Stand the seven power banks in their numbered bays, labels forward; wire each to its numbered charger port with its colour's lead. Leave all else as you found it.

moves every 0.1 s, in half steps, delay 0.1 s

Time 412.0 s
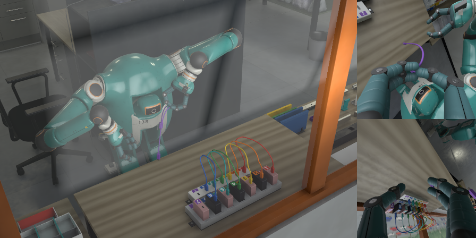C534 R444768585539591516512478597046t500468646i512531646m488531647e359753591 L485736618446580475416446509000t500507629i512496630m488496630e557693694

L446478455501476516500e472482475
L457482465500482513500e474482480
L466488474499486511500
L479494483501490507500
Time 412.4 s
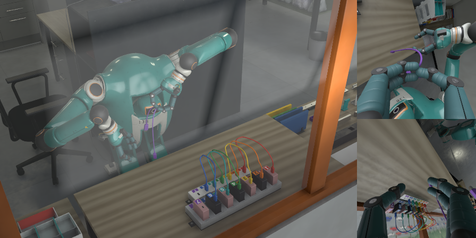C534 R445768585539591516512478597046t500468646i512531646m488531647e359753591 L472731607441573465424436494000t500507629i512496630m488496630e551689688

L488492489500494504500
hold
hold
hold
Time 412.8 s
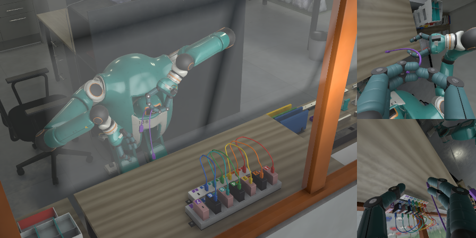C534 R445768585539591516512478597046t500468646i512531646m488531647e359754591 L469730605440571463427433490000t500507629i512496630m488496630e549688686

hold
hold
B503500500
B513498500
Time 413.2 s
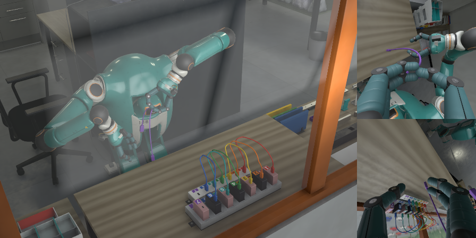C534 R445768585539591516512478597046t500468646i512531646m488531647e359754591 L469730605440571462427433490000t500507629i512496630m488496630e549688686

B528495500
B541492500
B549491500
L501502494 B550491501
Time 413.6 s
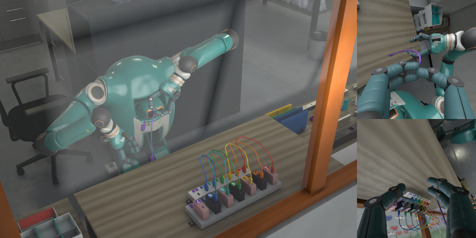C534 R450768572539591516512478597046t500468646i512531646m488531647e366754575 L474730592440571462426433490000t500507629i512496630m488496630e555688670

B544492501
B533494500
B517497500
hold
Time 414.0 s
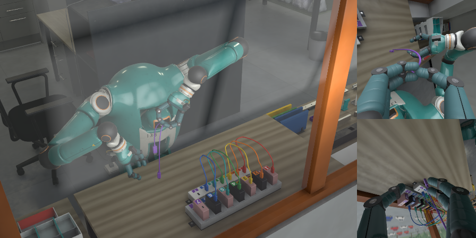C534 R457768556539591516512478597046t500468646i512531646m488531647e371754562 L481730576440571463427433490000t500507629i512496630m488496630e561688658

hold
hold
hold
L504504493500498500500
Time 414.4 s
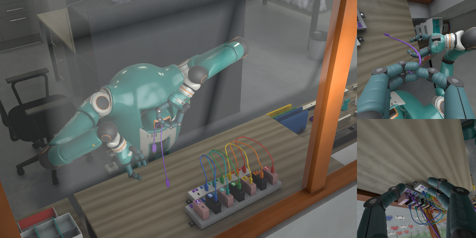C534 R456768557539591516512478597046t500468646i512531646m488531647e372754561 L481730576440571462426433490000t500507629i512496630m488496630e561688657

hold
hold
hold
L500500500
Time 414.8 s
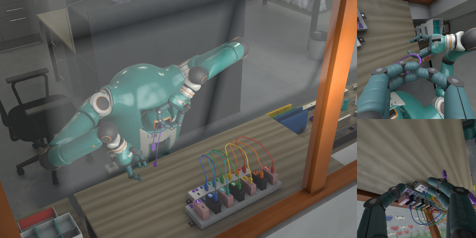C534 R457768556539591516512478597046t500468646i512531646m488531647e372754561 L481730576441571462427433489000t500507629i512496630m488496630e561688657

hold
hold
hold
R502500501 L502500501
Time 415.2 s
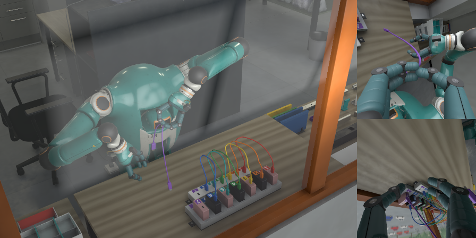C534 R457768556539591516512478597046t500468646i512531646m488531647e372754561 L481730575441571462427433489000t500507629i512496630m488496630e561688657

R505500503 L505500503
R511500505 L511500505
R513500509 L513500509
R517500511 L515500510
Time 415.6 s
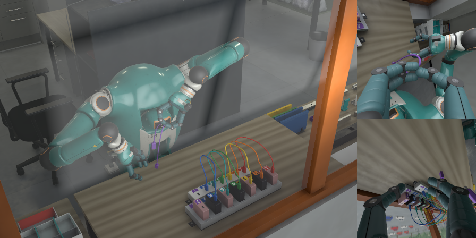C534 R458768556539591516512478597046t500468646i512531646m488531647e373754561 L482730576441571462427433489000t500507629i512496630m488496630e562688658

R517500511 L515500510
R515500510 L517500511
R516500508 L517500511
R516500508 L515500510
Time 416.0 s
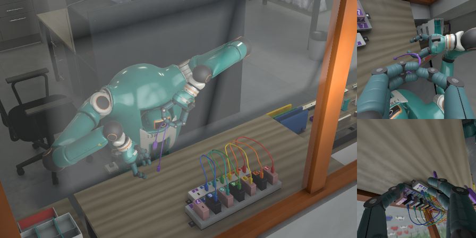C534 R461768559539591516512478597046t500468646i512531646m488531647e376754559 L486730578441571462427433489000t500507629i512496630m488496630e564689661

R515500510 L514500507
R510500507 L511500505
R507500504 L507500504
hold
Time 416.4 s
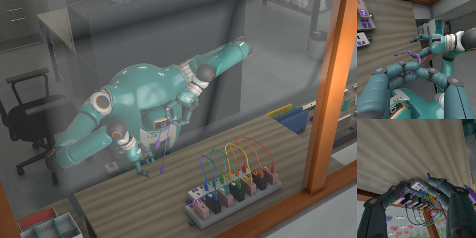C534 R464768560539591516512478597046t500468646i512531646m488531647e378754558 L489730580441571462427433489000t500507629i512496630m488496630e566690663

hold
hold
hold
hold
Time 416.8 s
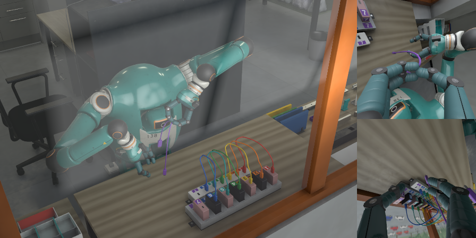C534 R465768561539591516512478597046t500468646i512531646m488531647e379754558 L489730580441571462427433489000t500507629i512496630m488496630e567690664

hold
hold
hold
hold
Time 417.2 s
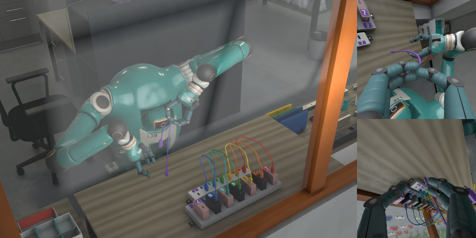C534 R465768561539591516512478597046t500468646i512531646m488531647e379754558 L489730580441571462427433489000t500507629i512496630m488496630e567690663

hold
hold
hold
hold
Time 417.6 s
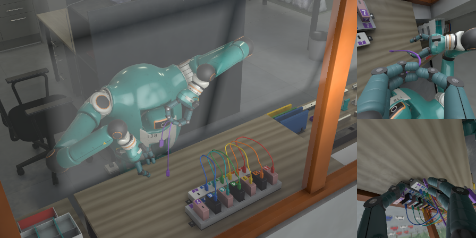C534 R465768561539591516512478597046t500468646i512531646m488531647e379754558 L489730580441571462427433489000t500507629i512496630m488496630e567690663

hold
hold
hold
hold
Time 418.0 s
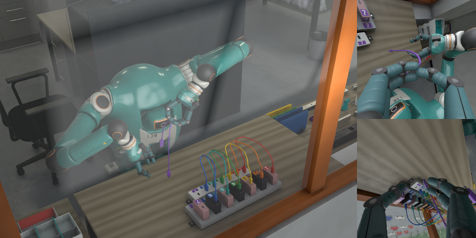C534 R465768561539591516512478597046t500468646i512531646m488531647e379754558 L489730580441571462427433489000t500507629i512496630m488496630e567690663

hold
hold
hold
hold
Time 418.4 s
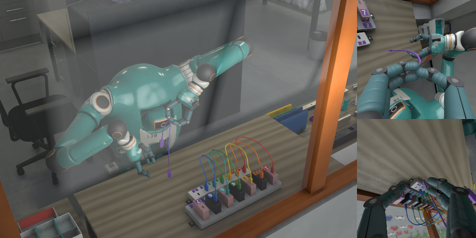C534 R465768561539591516512478597046t500468646i512531646m488531647e379754558 L489730580441571462427433489000t500507629i512496630m488496630e567690663

hold
R504504504501504498500
R511508510501508498500
R519516521502516496500
R527522527504522493500
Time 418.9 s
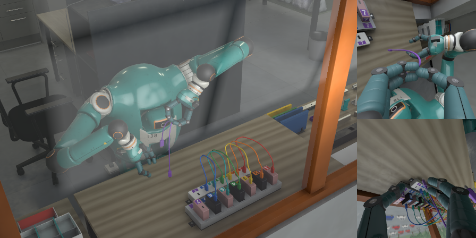C534 R466769562540590515515477596046t500468646i512531646m488531647e379755558 L489730580441571462427433489000t500507629i512496630m488496630e567690663

R534530531504526493500
R540532531504526493500
R545532527504520493500
R545530518502514496500
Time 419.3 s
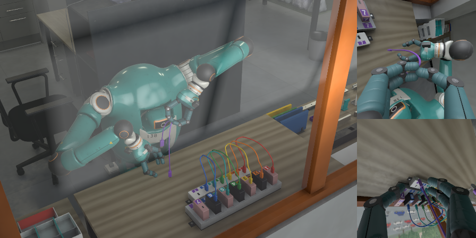C534 R475776569548588508533474591046t500468646i512531646m488531647e382761559 L489730580441571462427433489000t500507629i512496630m488496630e567690663

R540528509
R537524503
R527516500
R516508499
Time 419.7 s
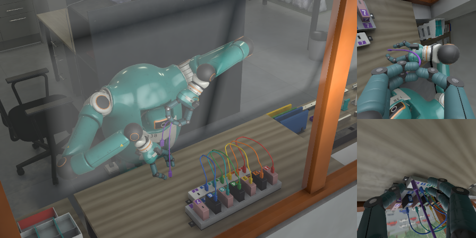C534 R483781570549587507536473589046t500468646i512531646m488531647e388764558 L489730580441571462426433489000t500507629i512496630m488496630e567690663

hold
hold
R500500500
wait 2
R501500498500502500500t500509500i500492500m500491500
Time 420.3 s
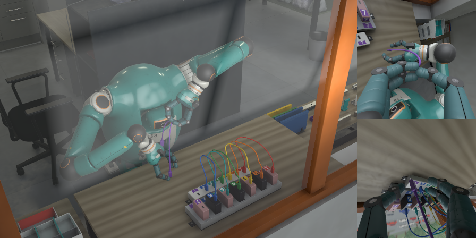C534 R485782570549587507536473589046t500468646i512531646m488531647e390765557 L489730580441571462427433489000t500507629i512496630m488496630e567690663

R503500495498502499500t500513500i500488500m500488500
R504498493498502499500m500488500
R505498494t500511497i500492498m500492498
R504500497500502500500t500502500i500498500m500497500
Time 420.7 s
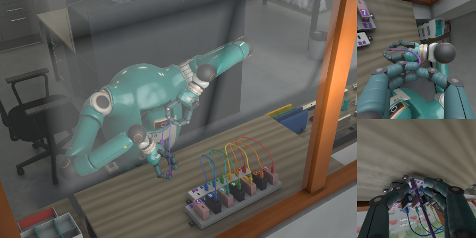C534 R485782569549587505537473589025t500479646i512521647m488521647e390765557 L489730580441571462427433489000t500507629i512496630m488496630e567690663

Rt500510496i500493498m500492497
Rt500518492i500486495m500485495
Rt500502500i500499500m500498500
Rt500509497i500492498m500492498
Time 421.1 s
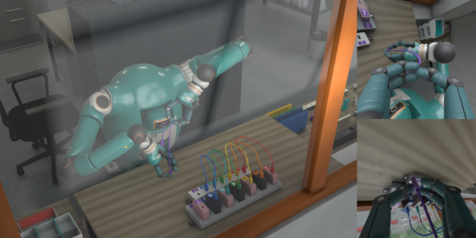C534 R486782569549587505538473589006t500490642i512513644m488512644e391765557 L489730580441571462427433489000t500507629i512496630m488496630e567690663

Rt500519489i500482492m500485493
Rt500531479i500473486m500475486
Ri500473486
Rm500483491
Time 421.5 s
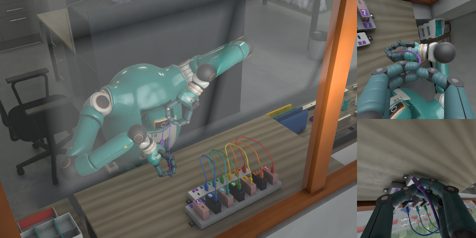C534 R486782569549587505538473589000t500497640i512512644m488502641e391765557 L489730580441571462427433489000t500507629i512496630m488496630e567690664

Rt500525482i500471485
hold
hold
R501498494500504500500 L504500497
R505498487501508498500 L509500491500496500500
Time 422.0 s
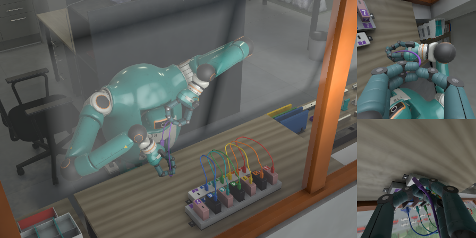C534 R486782569549587505538473588000t500498640i512513645m488500641e391765557 L489730580441571462426433489000t500507629i512496630m488496630e567690664

R507498477504514497500 L514502480500494500500
R510498467506520496500 L521504472500492500500
R515498456508528497500 L531506462500488500500
R521496446511536496500 L537504454500486500500
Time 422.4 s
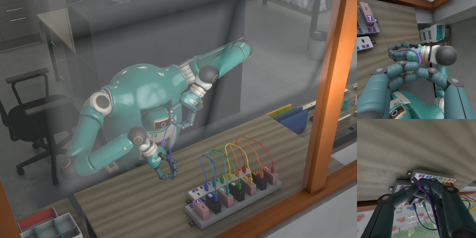C534 R488782561551586500551469580000t500498640i512513645m488500641e392765557 L494731574444571458427433484000t500507629i512496630m488496630e567691662

R523494437512542495500 L542506447500484500500e492498489
R524494431512544495500 L547506443500482500500e490500484
R523494429510546494500 L546504440498480499500
R524496429510546494500 L548510441500480500500
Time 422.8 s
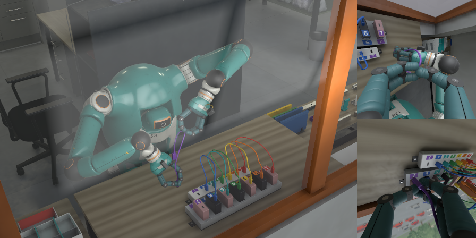C534 R493781548553585492570462560000t500498640i512513645m488500641e395765557 L503732563448571452430433476000t500507629i512496630m488496630e565692659

R526496435512544495500 L548508446500482500500
R528498440512540495500 L548512450500484500500
R531502448510538494500 L552518459498488499500
R534504459507534495500 L552526468498490499500
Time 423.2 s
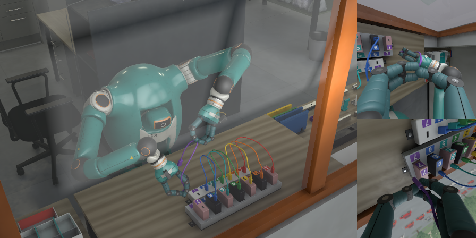C534 R499780534552584482584454530000t500498640i512513645m488500641e402764556 L514735551455571446433433468000t500507629i512496630m488496630e564694654

R536508473506526496500 L555532476t500488492
R539510484505522498500 L555534485499496502500
R541514494504518497500 L554538491
R538512499502512496500 L550536494m500510494e514522503
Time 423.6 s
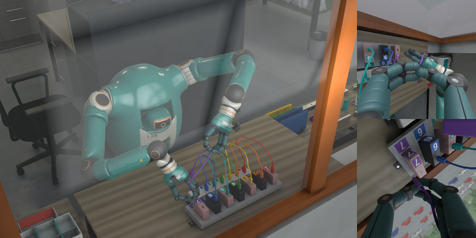C534 R508782528550583476587451510000t500498640i512513645m488500641e413765556 L527743547457571444435433465000t500507629i512496630m488496630e567702653

R530512502503510499500 L538530495
R524508501501508498500 L531522496
R517506502501504498500 L519516498i500511494
R509504500 L512508499
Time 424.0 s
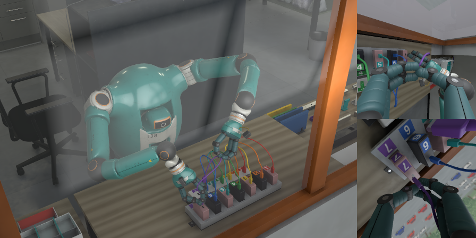C534 R514784529549583474587450504000t500498640i512513645m488500641e417766556 L534748546457571444435433465000t500507629i512496630m488496630e569705653

R504500500500502500500
hold
L500500500
R499502502
